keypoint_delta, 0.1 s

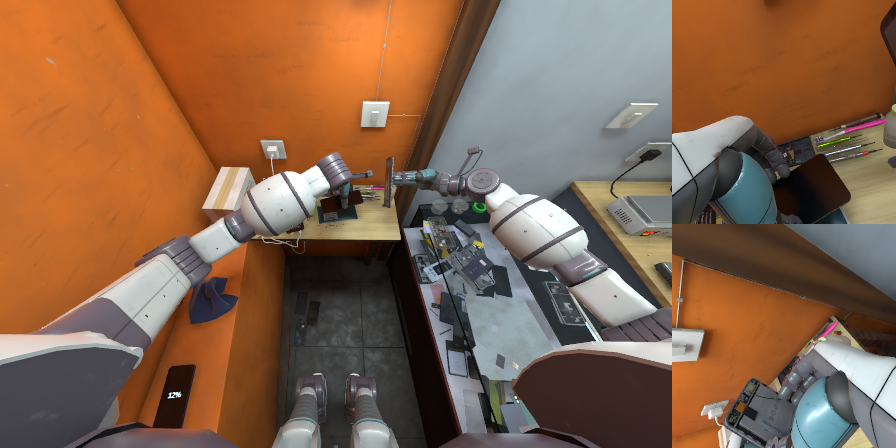R 198 539 543, -100 -1 1, 0 71 71, 52, tips 21 25 153, 30 95 154, 6 98 155. L 25 655 560, 15 99 -5, 20 -8 -98, 51, tips 21 -22 153, 30 -91 154, 6 -95 154. Camera 1526, 0 83 55, 100 0 0

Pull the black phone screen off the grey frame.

R500500500500510510500489489t503523495i500489498m500488497 L510524497467507521476498493t501489499i500507499m500505499
